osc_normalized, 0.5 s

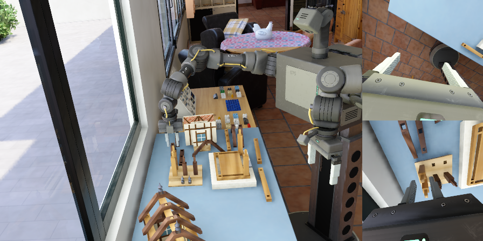R 626 -323 166, 0 0 -100, -87 49 0, 34. L 441 400 336, 0 0 -100, -26 -97 0, 110. Base. Camera 1198 1054 978, -38 -82 -42, -89 45 -10

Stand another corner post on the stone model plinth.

[-0.001, 0.001, -0.305, 0.000, 0.000, -0.007, 0.39, 0.000, 0.000, 0.000, 0.000, 0.000, 0.000, -1.00, 0.000, 0.000, 0.000]
